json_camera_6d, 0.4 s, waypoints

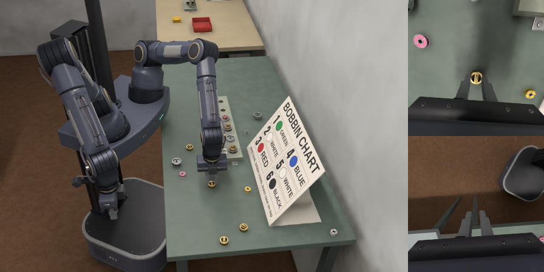R -284 242 1248, 0 76 65, -11 -65 76, 15. L 30 172 1535, 0 76 65, 100 -6 6, 22. Base. Camera 1155, 0 -76 -65
{"right": {"position": [-0.284, 0.242, 1.248], "rotation": [-0.994, 0.067, -0.086, -0.109, -0.645, 0.756], "gripper": 0.015}, "left": {"position": [0.030, 0.172, 1.535], "rotation": [-0.083, -0.647, 0.758, 0.997, -0.055, 0.061], "gripper": 0.022}, "base": [0.000, 0.000, 0.000]}

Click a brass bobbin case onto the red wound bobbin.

{"right": {"position": [-0.285, 0.242, 1.248], "rotation": [-0.994, 0.067, -0.086, -0.109, -0.645, 0.756], "gripper": 0.015}, "left": {"position": [0.029, 0.174, 1.537], "rotation": [-0.082, -0.643, 0.761, 0.997, -0.050, 0.065], "gripper": 0.000}, "base": [0.000, 0.000, 0.000]}
